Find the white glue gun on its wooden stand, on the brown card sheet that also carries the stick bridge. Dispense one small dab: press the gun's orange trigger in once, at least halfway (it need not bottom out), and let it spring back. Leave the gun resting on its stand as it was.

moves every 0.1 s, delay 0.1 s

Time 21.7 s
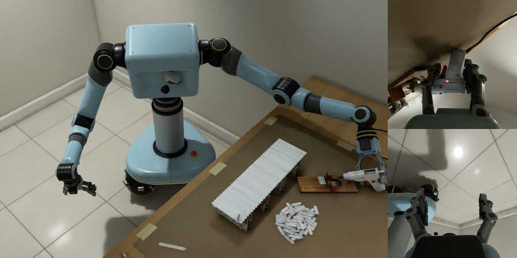C542 R368844527498595531400500495104e368793590 L647751461500554416580449468049e590732563

hold
hold
L500500501501500501515
hold
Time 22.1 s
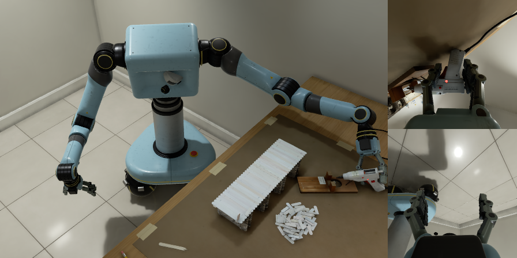C542 R368844527498595531400500495104e368793590 L647751461500554416580450468053e590731563

L500499500500500500500
hold
L500496505500501500500
L500491513500503500500
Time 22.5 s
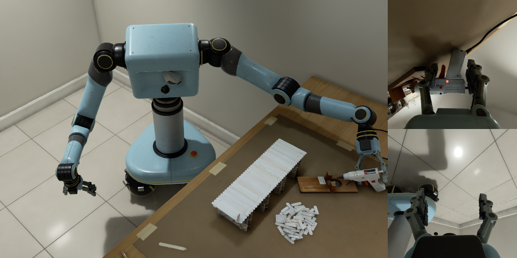C542 R368844527498595531400500495104e368793590 L647750461500554416580450467064e590732564

L501487520500504499500
L501484522502506498500
L500483519505507495500
L499484513508507490500
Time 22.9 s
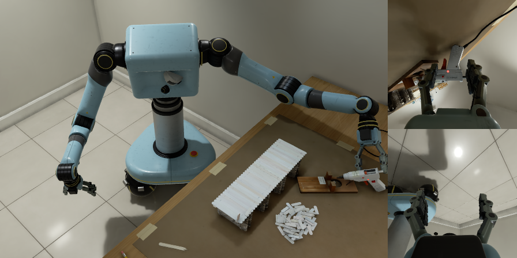C542 R368843527498595531400500495104e368793590 L647744470496558418575448459064e594733569

L499486508510506488500
L498488505511506487500
L497490504511507486500
L497491503511507486500
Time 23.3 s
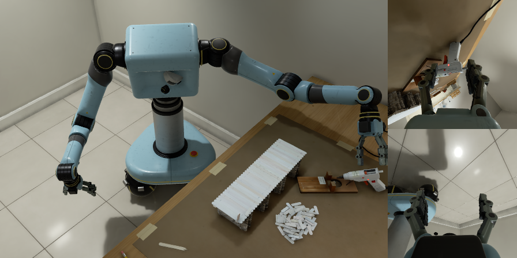C542 R368844527498595531400500495104e368793590 L646739472501570428559442444064e592726564

L497492502511506487500
L497492501512506487500
L497493501512506486500
L497493501511506486500
